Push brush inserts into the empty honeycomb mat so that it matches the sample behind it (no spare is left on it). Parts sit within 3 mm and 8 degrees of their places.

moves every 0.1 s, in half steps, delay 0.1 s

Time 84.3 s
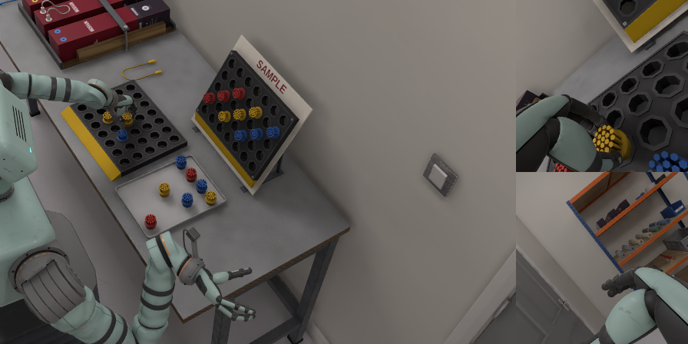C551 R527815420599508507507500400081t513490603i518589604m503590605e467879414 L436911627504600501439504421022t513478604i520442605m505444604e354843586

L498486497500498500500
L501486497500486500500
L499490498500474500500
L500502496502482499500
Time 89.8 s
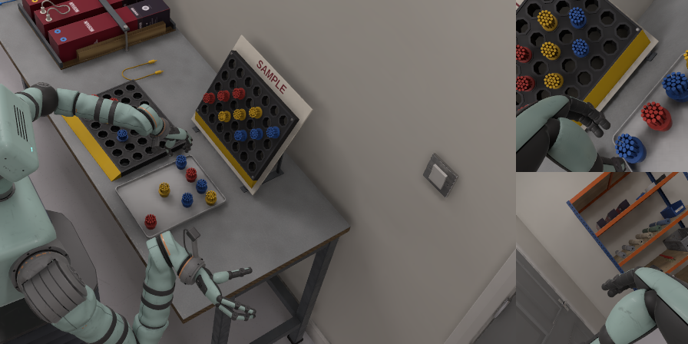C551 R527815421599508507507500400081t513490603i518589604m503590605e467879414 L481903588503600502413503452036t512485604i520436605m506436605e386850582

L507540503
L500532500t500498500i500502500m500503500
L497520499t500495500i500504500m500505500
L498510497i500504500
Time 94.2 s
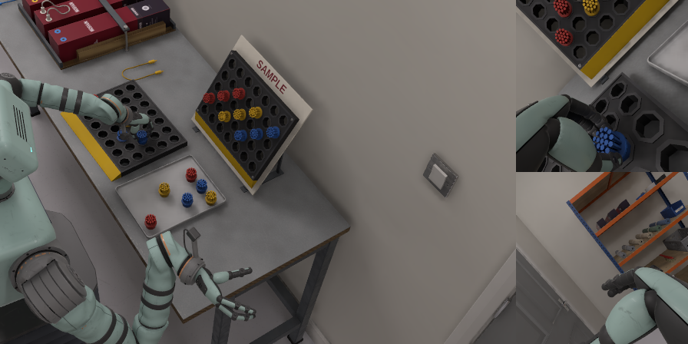C551 R528815421599508507507500400081t513490603i518589604m503590605e467879414 L450911609503600502424503435022t512479604i520444605m505444605e360847586

L499490498500472500500
L498504497500478500500
L498512497
L499510498
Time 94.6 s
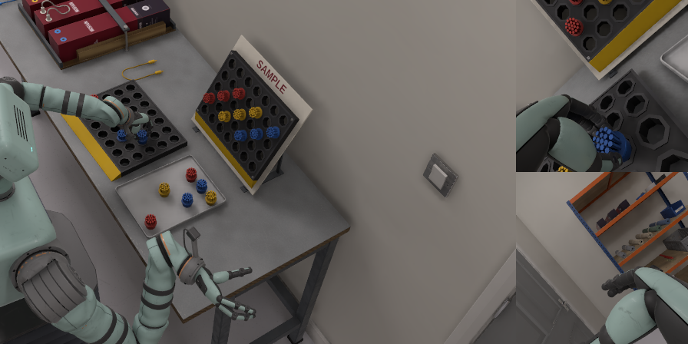C551 R527815421599508507507500400081t513490603i518589604m503590605e467879414 L450911609503600502434503425022t512478604i520444605m505444605e361849584

hold
hold
hold
L499490498500502500500t501483494i499507498m501508497
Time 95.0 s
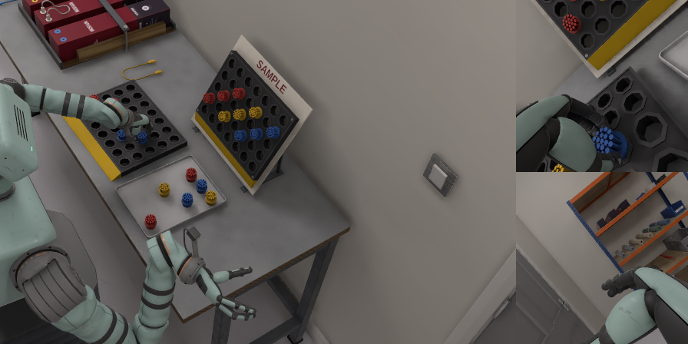C551 R528815421599508507507500400081t513490603i518589604m503590605e467879414 L450912609502600502434503425022t512478604i520444605m505444605e362850584

L499484498500508500500t502477492i498510497m500511496
L499486498502520499500t502476491i498511497m500512496
L499494498502532499500t503475491i498513496m500514495
L499498498500538500500m500514495
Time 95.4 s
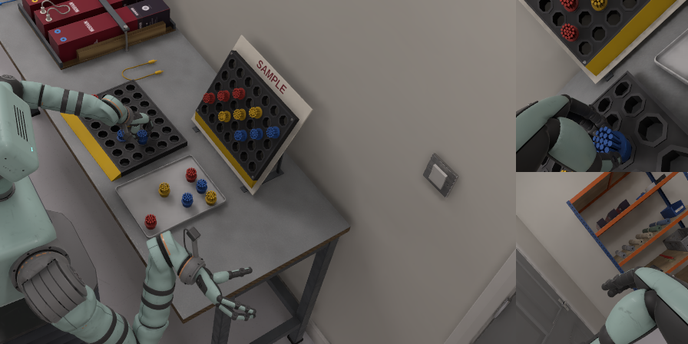C551 R528815421599508507507500400081t513490603i518589604m503590605e467879414 L450911609503600503426504432021t512477604i520444605m505444605e361848585

L499498498500536500500
L499504498500526500500
L499512498500516500500
L498522497
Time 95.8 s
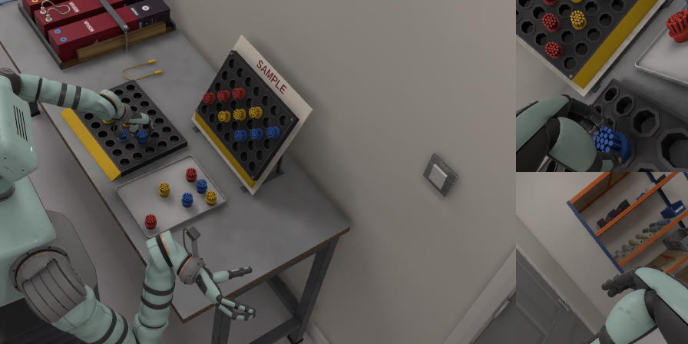C551 R527815421599508507507500400081t513490603i518589604m503590605e467879414 L450911609503600502413504451021t513478604i520445605m506445605e360843587

L498532497498502501500
L498538497
L498544497
L496540498
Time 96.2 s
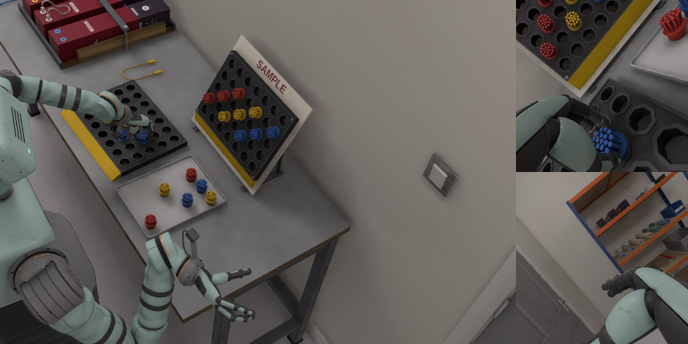C551 R527815420599508507507500400081t513490603i518589604m503590605e467879414 L451913609504600502412505453021t512478604i520445605m506445605e361844587

L496530498t503480494i499509498m499510497
L496512498t501493498i499503499m500504499
L496498498t500501500i500499500m500499500
L497496499t500502500i500499500
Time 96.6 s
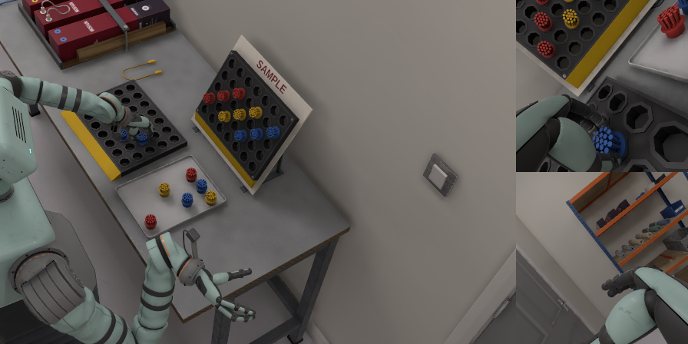C551 R527815420599508507507500400081t513490603i518589604m503590605e467879414 L451915609503600502412504453022t511479604i520444605m505444605e361845586

Lt500502500i500499500m500499500
Lt500501500i500498500m500497500
L497496495t500503500i500496500m500495500
L498494497i500496500
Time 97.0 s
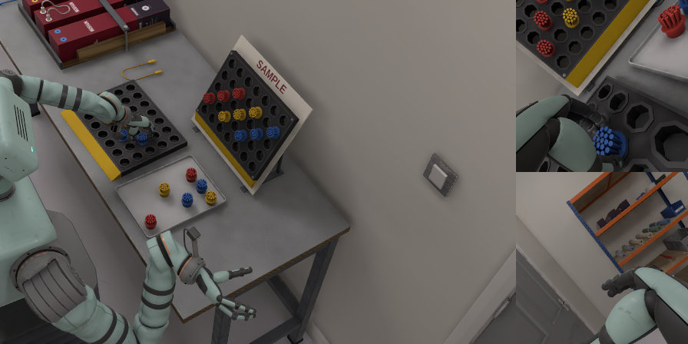C551 R528815421599508507507500400081t513490603i518589604m503590605e467879414 L450914609503600501412503453027t511481604i520442605m505441605e360844587

L499482498
L500468496502500499500t501501500i500499500
L501452483510502494500
L502438463517506486500t501502500i500498500m500498500e472488501
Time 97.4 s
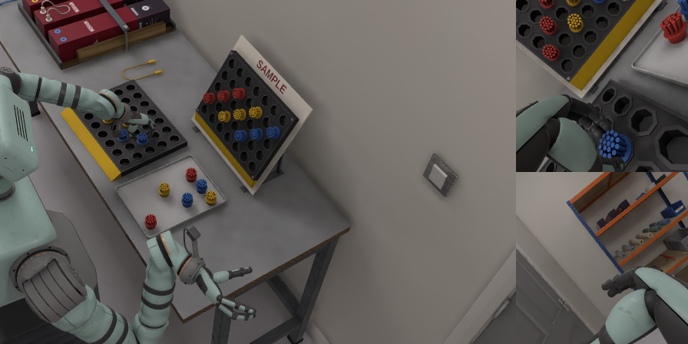C551 R528815421599508507507500400081t513490603i518589604m503590605e467879414 L450910608504600503412505453033t512484604i520439605m505438605e359843587

L503440434521508482500
L507452410525508479500
L510466396524510478500
L511480391521510477500
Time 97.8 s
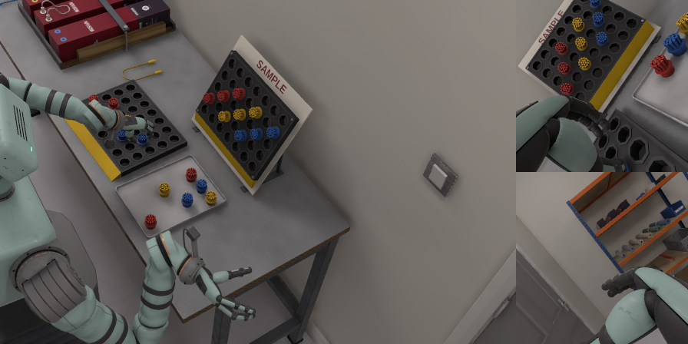C551 R527815421599508507507500400081t513490603i518589604m503590605e467879414 L452899593518596519411524461036t512485604i520437605m505437605e352844585

L513490390515510479500
L513494390508510483500e501564457
L514496392497510495500e518546469
L515498393487512506500e535536480
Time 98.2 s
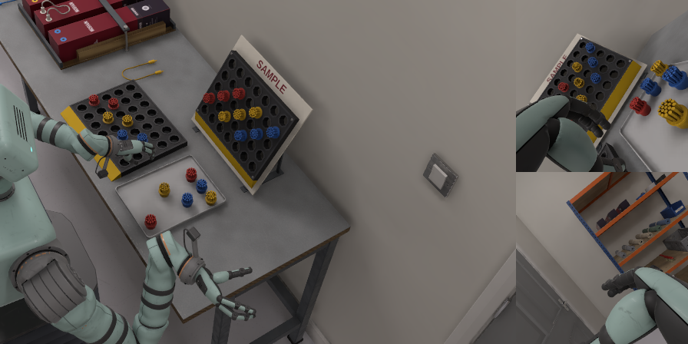C551 R528815421599508507507500400081t513490603i518589604m503590605e467879414 L456897570532591526413539470036t512486604i520437605m505436605e350859576

L516498395482512516500m500499501e550532482
L515498398481510522500e562532482
L516500402481510526500e570528479
L514502410482510528500e574526474
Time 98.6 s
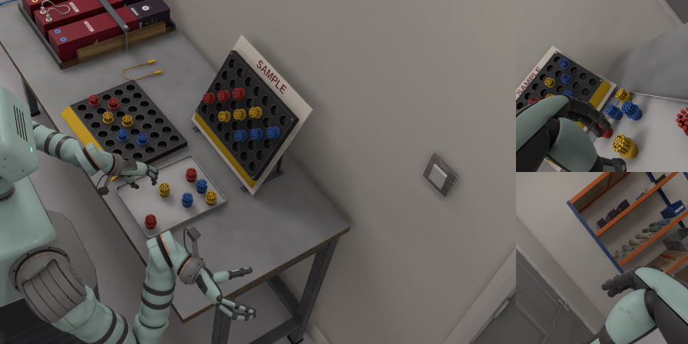C551 R528815421599508507507500400081t513490603i518589604m503590605e467879414 L459897547522597511407524473037t512486604i520437605m506435606e360867571

L511502424486508526500e567522474
L508506438490506521500e555518474
L506508458494504513500
L503510475
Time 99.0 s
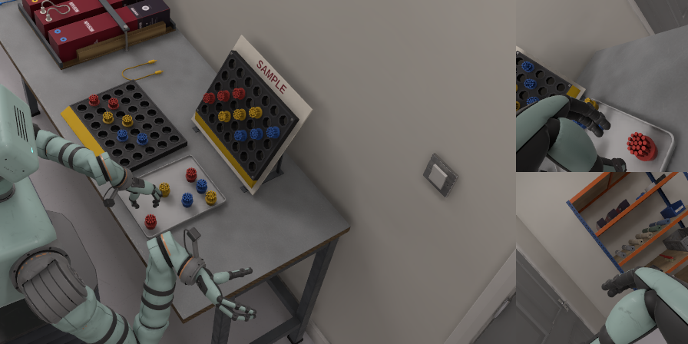C551 R528815421599508507507500400081t513490603i518589604m503590605e467879414 L461899531505600501403505477037t512486604i520437605m506435606e374872566

L499506487498502501500
hold
hold
hold
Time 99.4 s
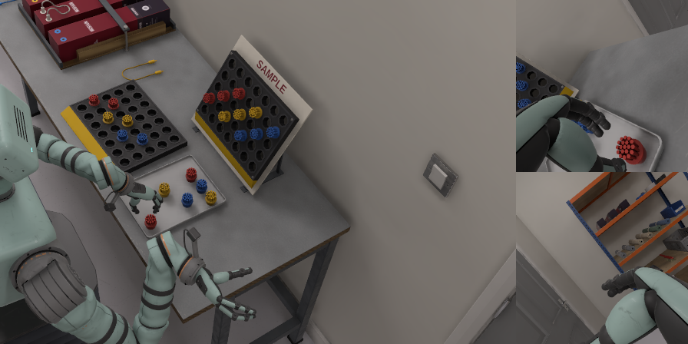C551 R528815421599508507507500400081t513490603i518589604m503590605e467879414 L461900529503600501403503478037t512486604i520437605m506435606e376873564

L500498500
L500500500
L506508501
L510520505
L510534505
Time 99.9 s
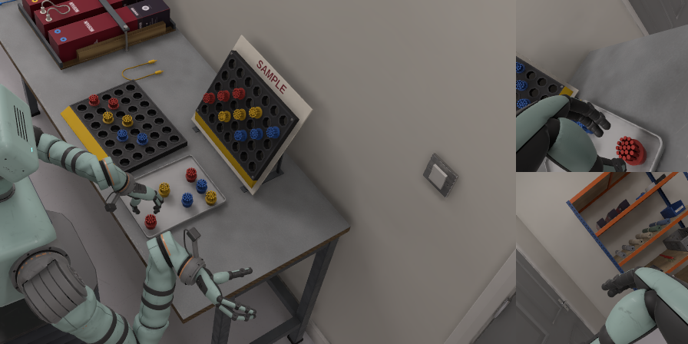C551 R528815421599508507507500400081t513490603i518589604m503590605e467879414 L462901529503600501403503478037t512486604i520437605m506435606e377873564

L509544504
L506542501
L500532500t500498501i499502501m500503500
L497522499t500495501i499504501m500506500
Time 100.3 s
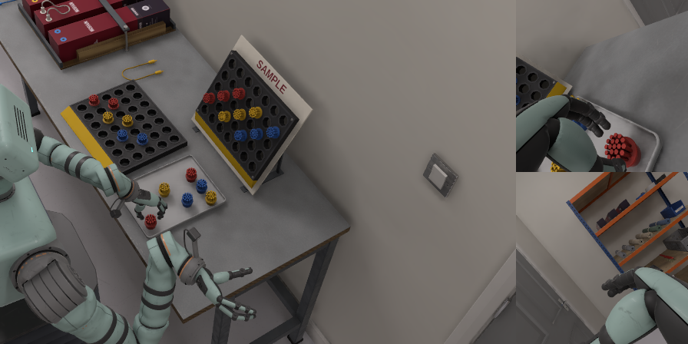C551 R528815421599508507507500400081t513490603i518589604m503590605e467879414 L465910530503600501403503478037t512486604i520437605m506435606e376874563

L497512499t500495500i500505500
Lt500495500i500506500m500506500
Lt500495500i500506500m500506500
Li500506500m500506500
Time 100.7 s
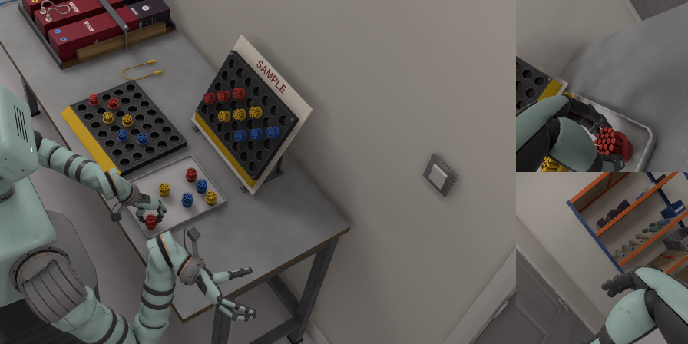C551 R528815421599508507507500400081t513490603i518589604m503590605e467879414 L464914530503600501403503478027t512481605i520442606m506442606e375875562

Lt500497499i500502499m500502499
Lt501490498i499504499m500504498
Lt502483496i499506498m499506497
L497500499t502482495i499508498m499507497
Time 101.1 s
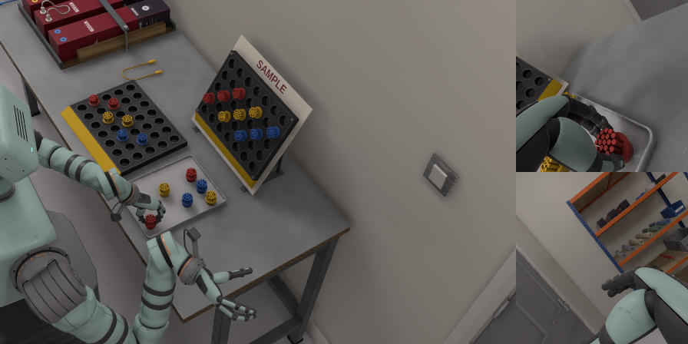C551 R528815421599508507507500400081t513490603i518589604m503590605e467879414 L465914530503600501403503478024t512481605i520444606m506444606e375875562

Lt502482495i499510497m500509497
L498498501m500509497
Lt501483495
hold
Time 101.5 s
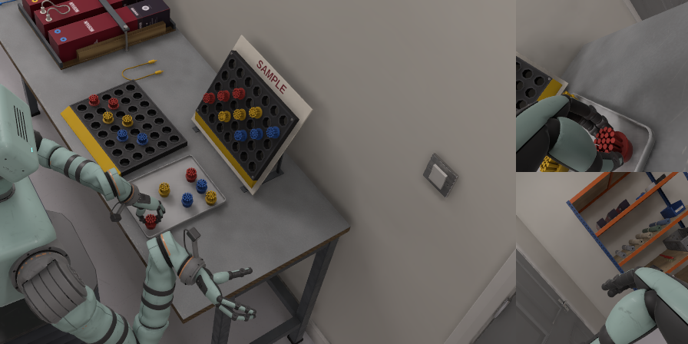C551 R528815421599508507507500400081t513490603i518589604m503590605e467879414 L464914530503600501403503478022t513479605i520444605m505444605e375875562

hold
L497484499
L497468502502500499500
L494450516505496490500e491490515
L488438534509492480500e472486523
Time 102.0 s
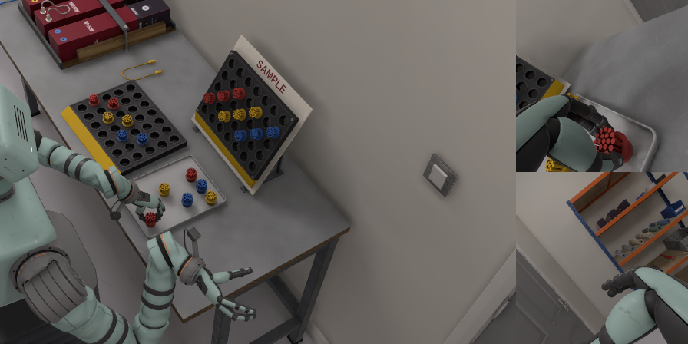C551 R528815421599508507507500400081t513490603i518589604m503590605e467879414 L464911531504600501403504478022t512479605i521444605m505445605e375874562

L480440558512490474500e452480529
L476452582515488471500e433472533
L473468595518486472500e428468532
L472480601520486475500
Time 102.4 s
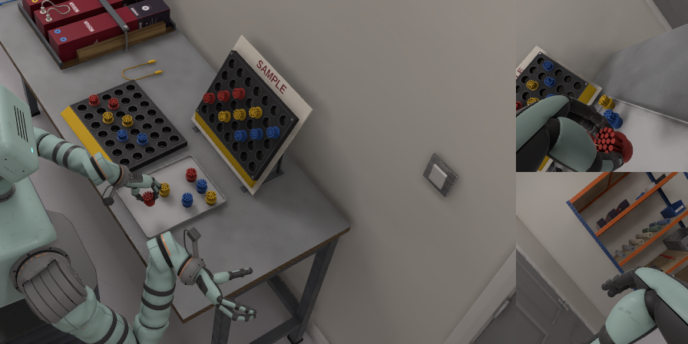C551 R528815420599508507507500400081t513490603i518589604m503590605e467879414 L461899543521597510407523472022t512479605i521444605m505445605e366870569

L473490603519486481500
L473496603519486485500
L473498603517486489500e459466517
L475498602513486494500e468464520
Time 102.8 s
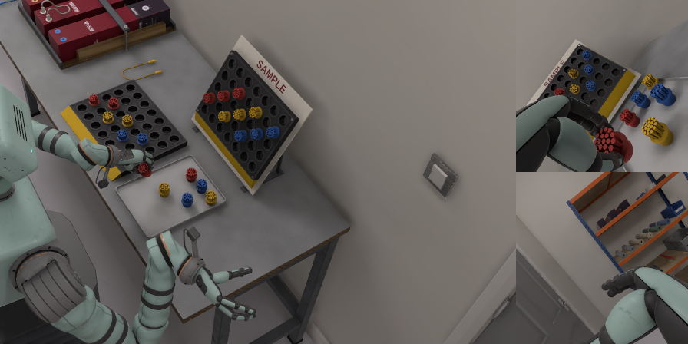C551 R528815421599508507507500400081t513490603i518589604m503590605e467879414 L456897566533591526415541467022t512479605i521444605m505445605e351863573

L476498603509486499500e477466520
L476498603507486503500e484466520
L478496602503486505500e491462523
L479496604499484506500e496458524
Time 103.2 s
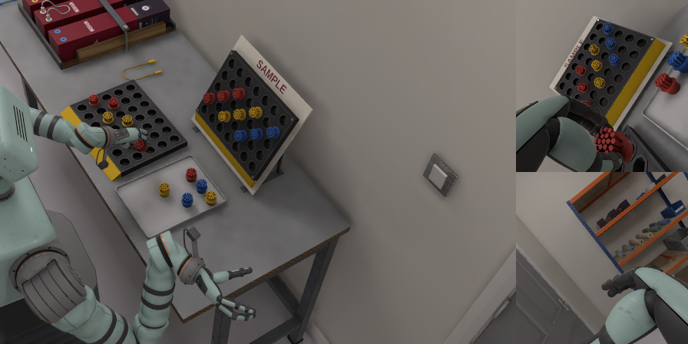C551 R528815421599508507507500400081t513490603i518589604m503590605e467879414 L451897590532588536419545462022t512479605i521444605m505445605e346855578

L479496604494486509500
L477496605489486512500
L479498604483486514500
L479502604478486514500
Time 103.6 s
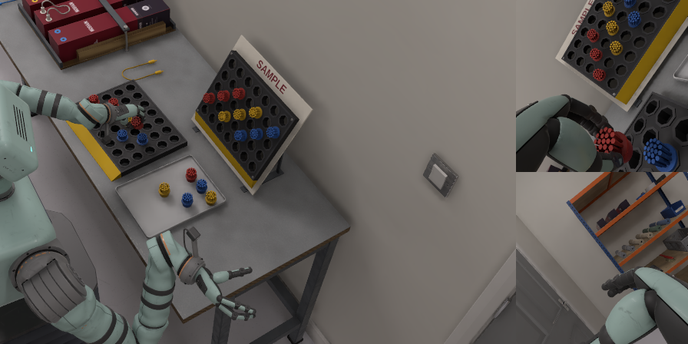C551 R527815421599508507507500400081t513490603i518589604m503590605e467879414 L445897613522591534421537452022t512479605i521444605m505445605e346844584

L478508602474488514500
L480514598469488515500
L485524581471488514500
L489530557476490511500
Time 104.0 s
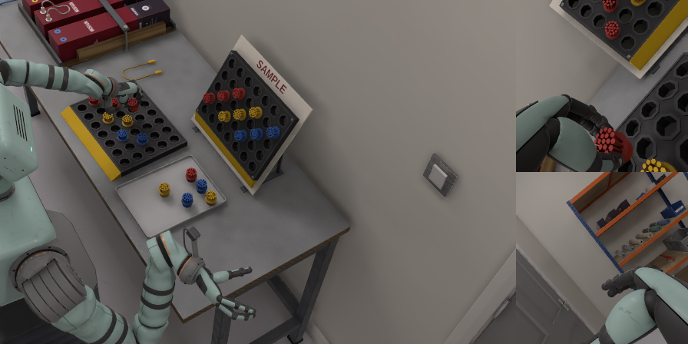C551 R527815421599508507507500400081t513490603i518589604m503590605e467879414 L440900635509598516423517439022t512479605i521444605m505445605e354833590

L493528530484494508500
L496520509490496504500
L497510499
L500500496
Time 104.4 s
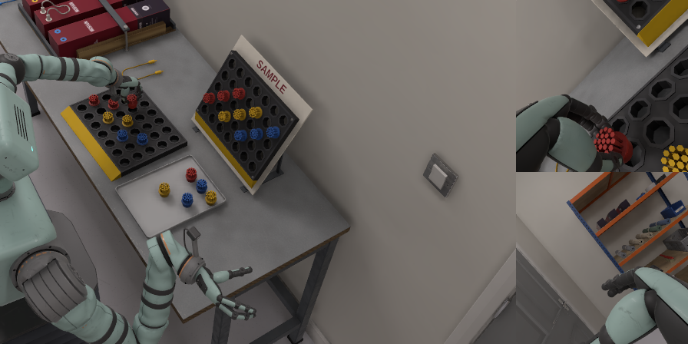C551 R528815421599508507507500400081t513490603i518589604m503590605e467879414 L439907644503600503426504433022t512479605i521444605m505445605e363833591

hold
hold
hold
hold
L500496496
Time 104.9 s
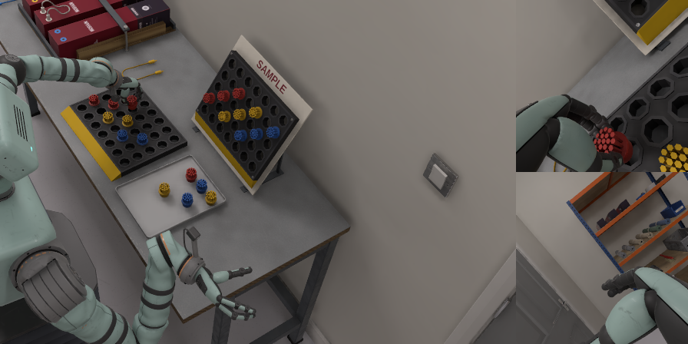C551 R527815421599508507507500400081t513490603i518589604m503590605e467879414 L439907644503600503426504433022t512479605i521444605m505445605e364834591

hold
L500494496
hold
hold
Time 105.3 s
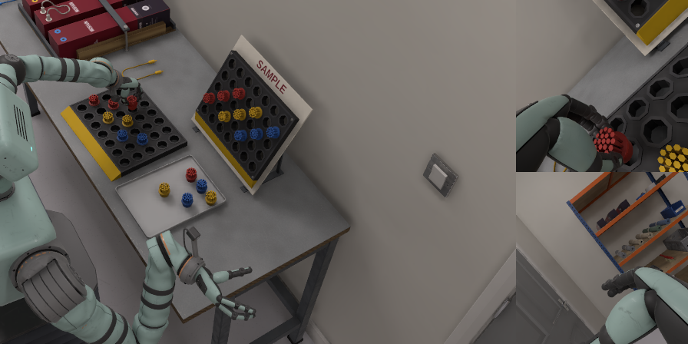C551 R527815421599508507507500400081t513490603i518589604m503590605e467879414 L439907643503600503426504433022t512479605i521444605m505445605e364833591

hold
L501504497498498501500
L501514497
L499520498500498500500
L499522498
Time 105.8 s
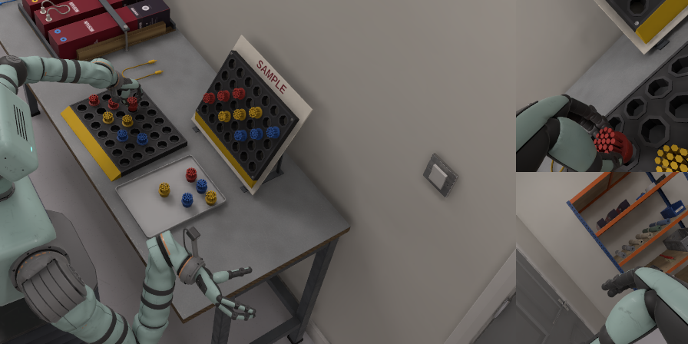C551 R527815421599508507507500400081t513490603i518589604m503590605e467879414 L439909643502600502427503432022t512479605i521444605m505445605e365835590

L499514498
L498506497t503482495m500508497
hold
hold
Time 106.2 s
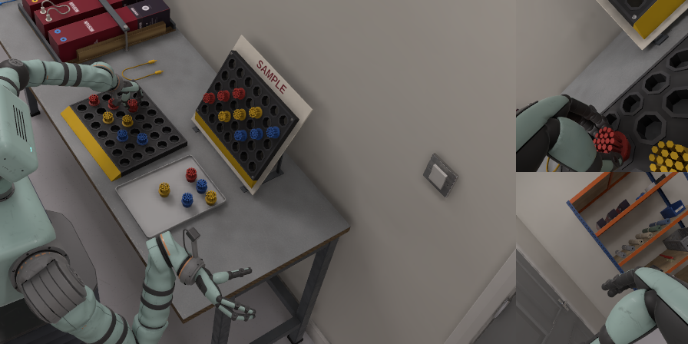C551 R527815420599508507507500400081t513490603i518589604m503590605e467879414 L439912643503600502427504432021t512479604i521445605m505445605e366837590

L498492497
L498484497498498501500
L498486497500484500500
L498490497500474500500
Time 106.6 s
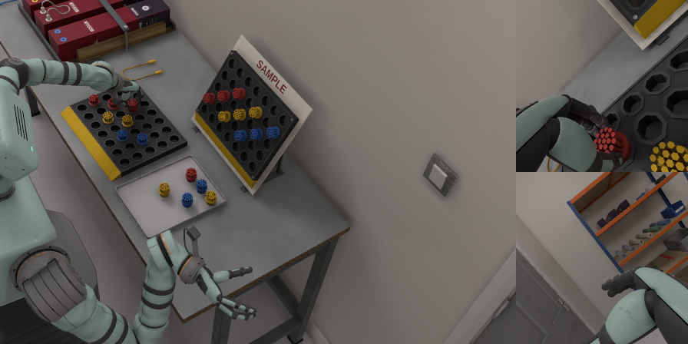C551 R528815421599508507507500400081t513490603i518589604m503590605e467879414 L439911644502600502429503430022t513479605i521444605m506445605e365836590

L500500496500480500500
L501510497
hold
L499508498
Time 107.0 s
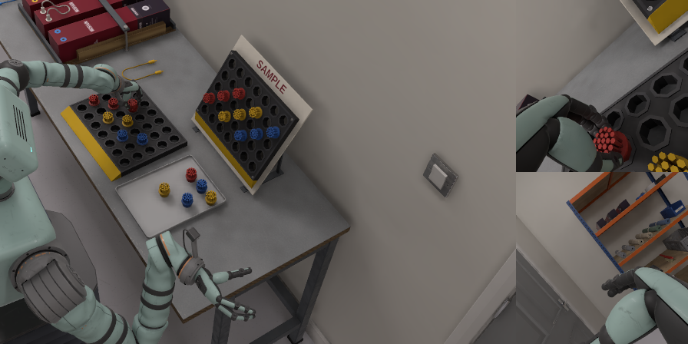C551 R527815420599508507507500400081t513490603i518589604m503590605e467879414 L439911643502600502437503422022t513479604i521444605m506445605e366837590

hold
hold
L498516497500506500500t503479494i498511497m499509497e507502500
L498528497500512500500t504473490i497514495m499512495
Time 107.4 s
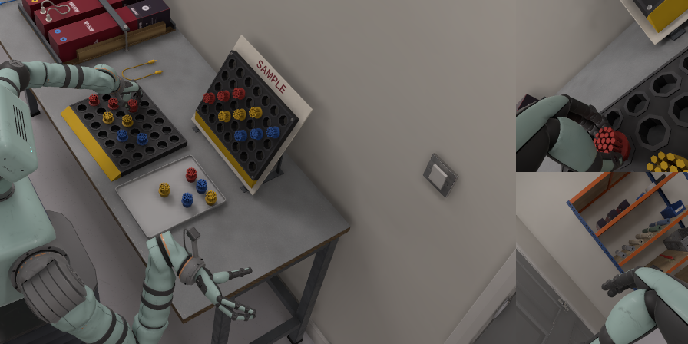C551 R527815421599508507507500400081t513490603i518589604m503590605e467879414 L439912643502600502437503423021t513479605i521445605m506445605e366837590

L498536497t504472489i497514495
L498538497t503473490m500513495
L498532497
L499526498t502479494i499511497m500510497
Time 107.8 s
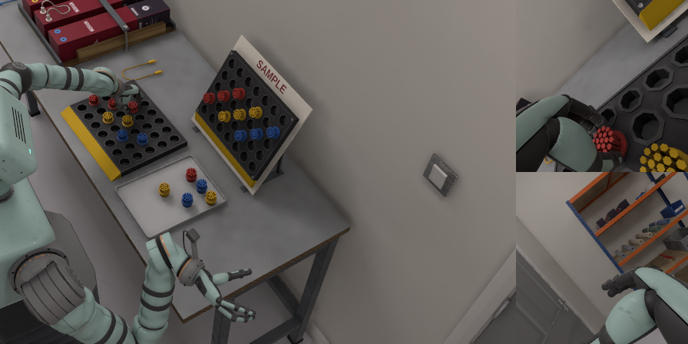C551 R527815420599508507507500400081t513490603i518589604m503590605e467879414 L439915643503600503434504425020t513478604i520444605m505445604e368838589

L499512498498502501500t500493499i500504499m500504499
L499498498t500501500i500499500m499500500
L499496498t500502500m500499500
Lt500502500i499498500m500498500
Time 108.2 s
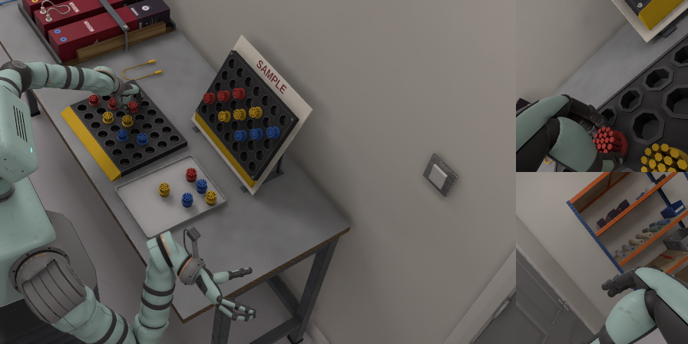C551 R528815421599508507507500400081t513490603i518589604m503590605e467879414 L439914644502600502433503426024t513480604i520443605m504444605e367838590

Lt500501500i500497500m500497500
Lt500503500i500496500m500495500
hold
L501486497t500502500i500498500
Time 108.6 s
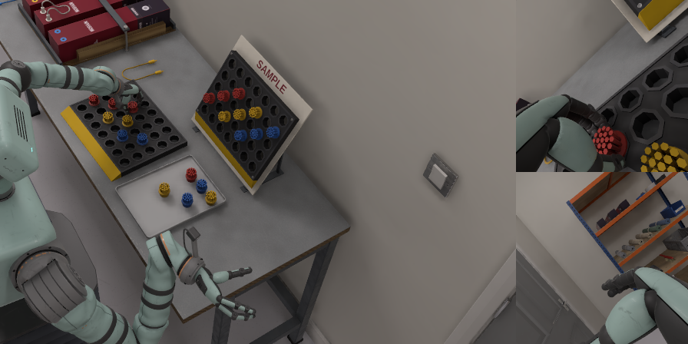C551 R527815421599508507507500400081t513490603i518589604m503590605e467879414 L439914643502600502433503426030t513483604i520440605m504441604e367838590

L501474497m501499501
L504458488508502497500i500499500m501499501
L509444477517506494500i500499500m501498501
L522442460522510490500t500502500i500498500m500497500
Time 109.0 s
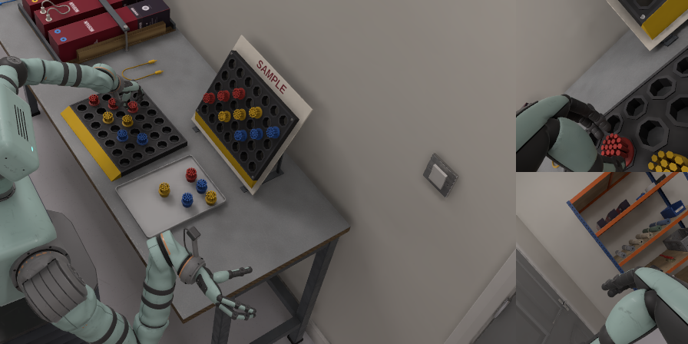C551 R528815421599508507507500400081t513490603i518589604m503590605e467879414 L440908642504600506432507427033t513484604i520438605m505439605e364835590

L533448441527512487500i500498500
L545460426530512483500
L554474418529514482500
L557484414525514484500
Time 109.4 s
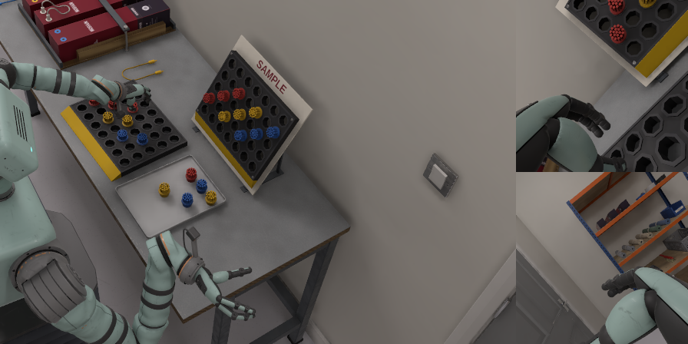C551 R527815421599508507507500400081t513490603i518589604m503590605e467879414 L449898630515595526428528437037t513485604i520436605m505436605e357836589

L557490411521514484500
L559496410516514485500e522556474
L558500413513514487500e530550476
L558498413508514490500e535544477
